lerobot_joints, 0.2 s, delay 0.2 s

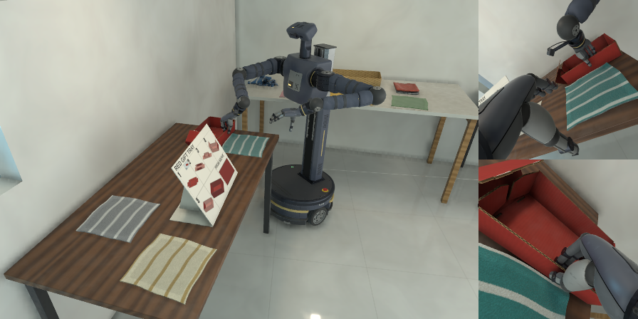R joints 88 2 -104 70 60 -93 118, 613 -9 830, 0 0 -100, 68 -73 0, 0, tips 15 39 124, 20 53 125, 4 52 126, -13 52 121, -28 49 109. L joints 87 100 -96 131 106 -23 -24, 432 287 945, 32 -27 -91, -69 58 -42, 96, tips 15 12 123, 21 -105 124, 4 -106 125, -13 -106 121, -28 -103 103. Torso joints 615. Base. Camera 1477 1629 1703, -43 -75 -50, -86 51 -1
{"right_j1.pos": 87.9, "right_j2.pos": 1.6, "right_j3.pos": -103.8, "right_j4.pos": 69.7, "right_j5.pos": 59.8, "right_j6.pos": -93.3, "right_j7.pos": 118.2, "right_grip.pos": 0, "right_thumb_x.pos": 15.4, "right_thumb_y.pos": 39.3, "right_thumb_z.pos": 124.4, "right_index_x.pos": 20.2, "right_index_y.pos": 52.7, "right_index_z.pos": 125.3, "right_middle_x.pos": 4.2, "right_middle_y.pos": 52.1, "right_middle_z.pos": 125.6, "right_ring_x.pos": -12.6, "right_ring_y.pos": 52.3, "right_ring_z.pos": 121.3, "right_little_x.pos": -27.6, "right_little_y.pos": 49.3, "right_little_z.pos": 108.9, "left_j1.pos": 87.4, "left_j2.pos": 100.0, "left_j3.pos": -95.7, "left_j4.pos": 130.8, "left_j5.pos": 105.6, "left_j6.pos": -23.1, "left_j7.pos": -23.6, "left_grip.pos": 100, "left_thumb_x.pos": 14.8, "left_thumb_y.pos": 12.3, "left_thumb_z.pos": 122.8, "left_index_x.pos": 20.8, "left_index_y.pos": -105.5, "left_index_z.pos": 124.3, "left_middle_x.pos": 4.1, "left_middle_y.pos": -106.4, "left_middle_z.pos": 125.4, "left_ring_x.pos": -12.8, "left_ring_y.pos": -106.4, "left_ring_z.pos": 121.4, "left_little_x.pos": -28.0, "left_little_y.pos": -103.2, "left_little_z.pos": 102.9, "t1.pos": 615.0, "forward.pos": 0.0, "left.pos": 0.0, "turn_left.pos": 0.0}

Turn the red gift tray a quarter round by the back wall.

{"right_j1.pos": 88.1, "right_j2.pos": 4.0, "right_j3.pos": -104.1, "right_j4.pos": 71.0, "right_j5.pos": 58.9, "right_j6.pos": -91.1, "right_j7.pos": 115.5, "right_grip.pos": 0, "right_thumb_x.pos": 16.3, "right_thumb_y.pos": 56.3, "right_thumb_z.pos": 117.4, "right_index_x.pos": 19.8, "right_index_y.pos": 43.8, "right_index_z.pos": 122.0, "right_middle_x.pos": 4.6, "right_middle_y.pos": 45.6, "right_middle_z.pos": 122.5, "right_ring_x.pos": -12.6, "right_ring_y.pos": 50.3, "right_ring_z.pos": 120.3, "right_little_x.pos": -27.6, "right_little_y.pos": 50.3, "right_little_z.pos": 108.9, "left_j1.pos": 87.4, "left_j2.pos": 99.9, "left_j3.pos": -95.6, "left_j4.pos": 130.9, "left_j5.pos": 105.2, "left_j6.pos": -23.1, "left_j7.pos": -23.1, "left_grip.pos": 100, "left_thumb_x.pos": 14.8, "left_thumb_y.pos": 12.0, "left_thumb_z.pos": 123.0, "left_index_x.pos": 21.1, "left_index_y.pos": -106.1, "left_index_z.pos": 124.1, "left_middle_x.pos": 4.2, "left_middle_y.pos": -106.6, "left_middle_z.pos": 125.4, "left_ring_x.pos": -12.8, "left_ring_y.pos": -106.6, "left_ring_z.pos": 121.4, "left_little_x.pos": -28.2, "left_little_y.pos": -104.5, "left_little_z.pos": 101.9, "t1.pos": 615.0, "forward.pos": 0.0, "left.pos": 0.0, "turn_left.pos": 0.0}
